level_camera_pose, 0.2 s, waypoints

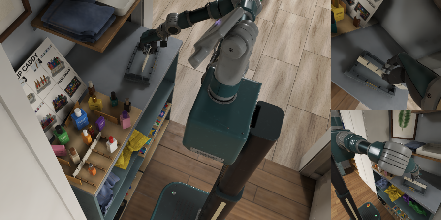R -6 1214 1098, 0 100 0, -97 0 24, 0, tips 15 39 125, 23 54 125, 6 54 126, -10 42 59, -22 40 54. Base. Camera 1321, 5 84 54, 100 -6 0
R499804525500600500403500524000t500500500i500500500m500500500r500500500l500500500 B500500500

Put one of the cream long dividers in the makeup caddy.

R499810525500600501403500525000t501507498i499496499m500496498r500499501
